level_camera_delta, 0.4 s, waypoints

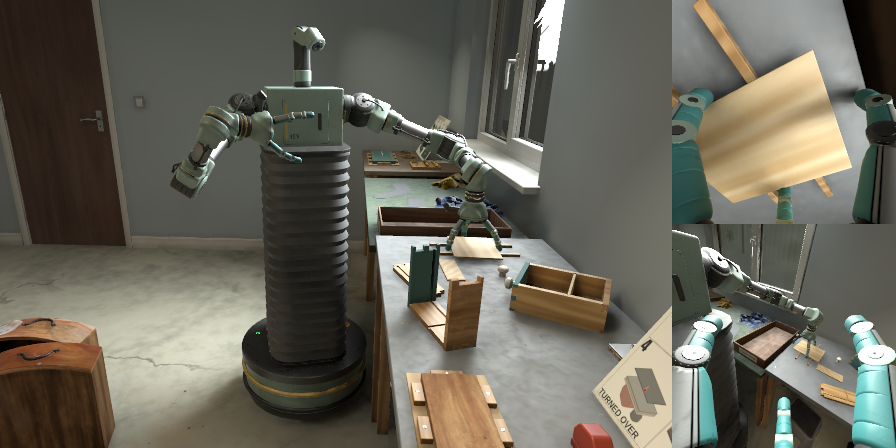R -108 165 1365, 88 13 46, 39 34 -85, 142, tips 0 -82 147, 71 41 147, -71 41 147. L 445 534 1432, 0 100 0, 4 0 100, 142, tips 0 88 142, 78 -44 142, -82 -46 139. Base. Camera 1365, 0 31 95, 100 -1 0

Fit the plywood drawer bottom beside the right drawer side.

R500500500500500500500 L447502505500500500500t500501500i498500501m505501502 B500500500
